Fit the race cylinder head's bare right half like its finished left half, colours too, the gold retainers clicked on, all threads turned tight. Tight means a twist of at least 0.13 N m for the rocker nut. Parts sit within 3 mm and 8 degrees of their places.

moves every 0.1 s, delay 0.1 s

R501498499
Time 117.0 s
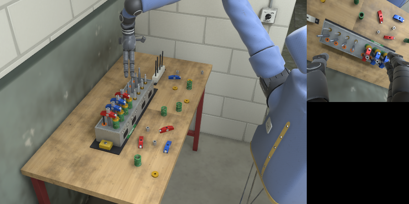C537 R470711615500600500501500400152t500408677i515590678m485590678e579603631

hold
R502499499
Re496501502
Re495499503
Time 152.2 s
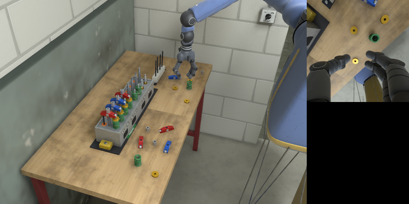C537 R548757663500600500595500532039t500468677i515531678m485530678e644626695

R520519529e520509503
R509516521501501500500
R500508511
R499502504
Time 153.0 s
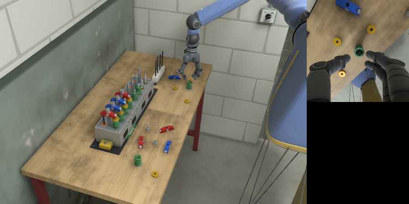C537 R559768679500600500595500531039t500468677i515531678m485530678e653630697

R500514501
R500519502
R501520502
R501516500
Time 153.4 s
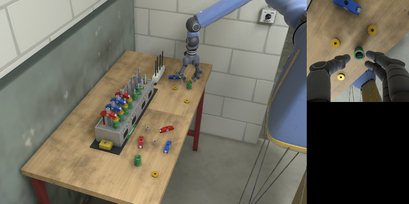C537 R559774680500600500595500532039t500468677i515531678m485530678e651632697

R501511499
hold
Re504512500
Rt500505500i500496500m500496500
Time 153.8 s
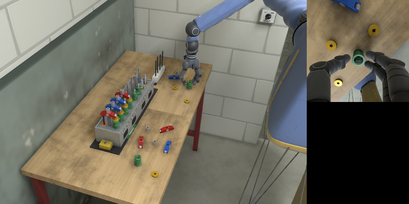C537 R559780681500600500595500531039t500468677i515531678m485530678e649635696

Rt500513500i500488500m500488500
R499499499i500488500
Rt500501500i500499500m500500499
Rt500502498i500500499m500500499
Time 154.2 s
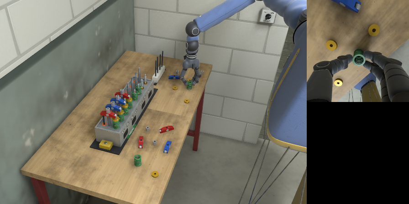C537 R559780681500600500595500532025t500476678i515524679m485524679e650637697

Rt500506497i500497498m500497498
Rt500509496i500494497m500494498
hold
Rt500509497i500493498m500492498
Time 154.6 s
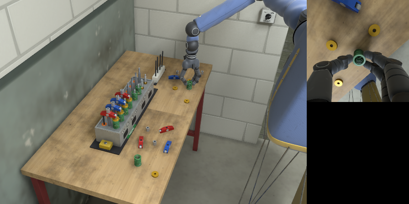C537 R559780681500600500595500532025t500477676i515524678m485525678e650637697

hold
hold
R500489498
R496479496
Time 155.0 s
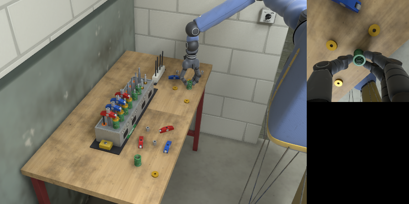C537 R559780681500600500595500532025t500477676i515524678m485524677e651637697

R485471491
R474468485
R465468481e469488495
R460469479e463486493
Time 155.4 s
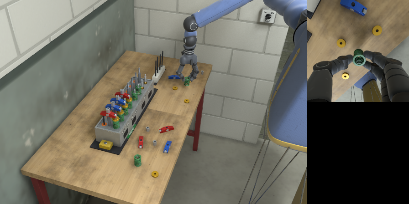C537 R553770678500600500595500531025t500477676i515524678m485524678e648634696

R461472480500499499500
R460472479
R461474479
R460474478
